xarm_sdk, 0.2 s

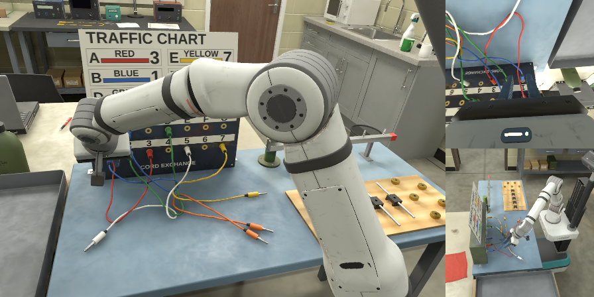R 588 375 1008, 59 -5 -80, 8 100 -1, 27. Base. Camera -108 362 1464, 79 -33 -52, -34 -94 8
arm.set_servo_cartesian([588.4, 374.9, 1007.7, -179.4, 36.4, 176.0])
arm.set_gripper_position(209)
base.move(0.0, 0.0, 0.0)

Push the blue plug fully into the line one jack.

arm.set_servo_cartesian([599.7, 376.5, 1002.2, -179.7, 36.8, 175.7])
base.move(0.2, 0.0, 0.0)
